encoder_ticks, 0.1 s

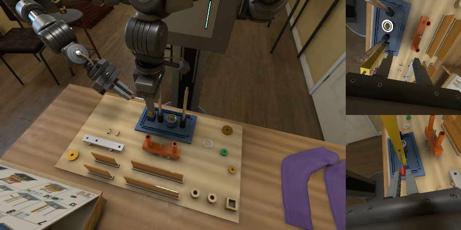R joints 87 59 -99 127 -35 11 -111, 416 -149 945, 0 76 -65, 100 0 0, 13. L joints 121 -4 -112 90 -66 31 -83, 493 -16 1033, 0 0 -100, 100 4 0, 46. Torso joints 703. Base. Camera 829 128 1442, -59 -14 -80, -26 96 2
3036,2715,920,3495,1646,2171,788,13,3429,2000,777,3075,1300,2404,1109,46,703,0,0,2048

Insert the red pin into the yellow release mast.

3036,2714,920,3492,1646,2175,787,11,3352,2009,720,3044,1334,2343,1067,46,703,0,0,2048
